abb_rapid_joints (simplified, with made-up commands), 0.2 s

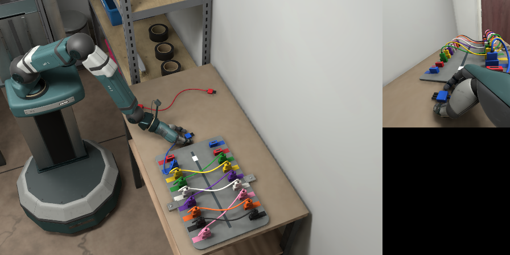R joints -51 51 105 -39 67, 455 544 12, -5 82 -57, 100 6 0, 24, tips 15 19 124, 15 74 126, 6 43 74. Torso joints 563. Base. Camera 1537 121 1434, -60 25 -76, 38 92 0
MoveAbsJ [-50.9,51.2,105.3,-39.2,67.3], v10, fine, tool0;
g_MoveTo 24.3;
Set_thumb [15.2,19.5,124.0];
Set_index [15.2,74.2,125.8];
Set_middle [6.3,43.5,74.1];
Set_torso [563.1];
Set_base [0.0,0.0,0.0];

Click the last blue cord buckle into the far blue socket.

MoveAbsJ [-50.9,51.3,105.3,-39.3,67.4], v10, fine, tool0;
g_MoveTo 17.1;
Set_thumb [15.1,23.5,124.0];
Set_index [15.2,67.2,124.8];
Set_middle [6.1,43.8,74.0];
Set_base [0.1,0.0,0.0];
